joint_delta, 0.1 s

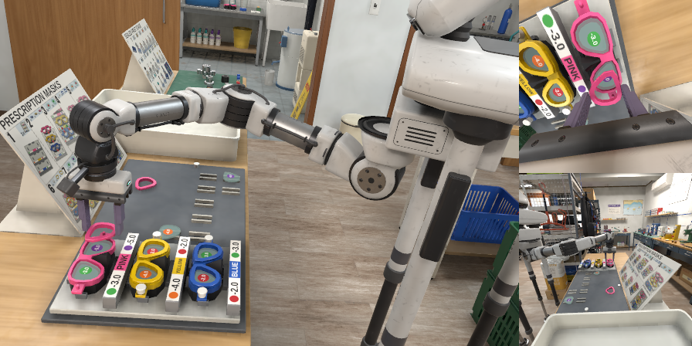R joints 8 101 -87 80 -79 95 -33, 731 316 96, -1 0 -100, 96 27 -1, 56. Torso joints 593. Base. Camera 252 901 619, 25 -85 -46, -94 -33 11

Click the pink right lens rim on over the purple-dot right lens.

R481495492489491492505491 B500500500
